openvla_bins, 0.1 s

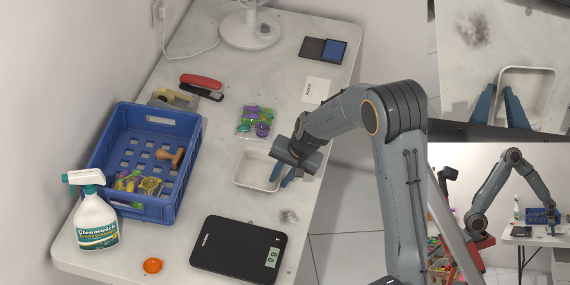R 178 101 1947, -23 49 84, -91 -41 -1, 25. Camera 2219, 1 -70 -71

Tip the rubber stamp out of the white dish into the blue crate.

128 128 128 128 128 128 52
